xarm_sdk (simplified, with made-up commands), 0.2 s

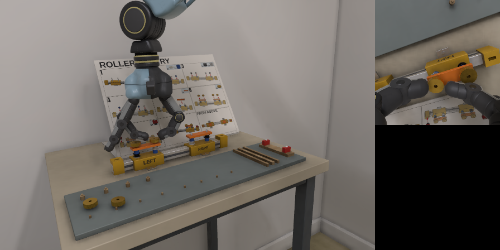R 826 -369 69, 0 0 -100, 95 30 0, 22, tips 0 -25 159, 30 105 172, 0 21 161, -30 97 175. Camera 618 261 272, 18 -95 -26, -98 -17 -5
arm.set_servo_cartesian([826.3, -368.9, 69.2, -180.0, -0.1, 107.6])
arm.set_gripper_position(122)
arm.move_thumb(0.0, -24.5, 159.5)
arm.move_index(30.3, 105.3, 172.1)
arm.move_middle(0.0, 20.7, 160.9)
arm.move_ring(-30.3, 97.3, 174.7)

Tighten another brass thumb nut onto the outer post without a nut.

arm.set_servo_cartesian([826.0, -369.4, 69.3, -179.9, -0.1, 107.6])
arm.set_gripper_position(138)
arm.move_thumb(0.0, -25.6, 158.5)
arm.move_index(30.3, 117.4, 163.3)
arm.move_middle(0.0, 22.3, 160.9)
arm.move_ring(-30.3, 112.9, 166.2)
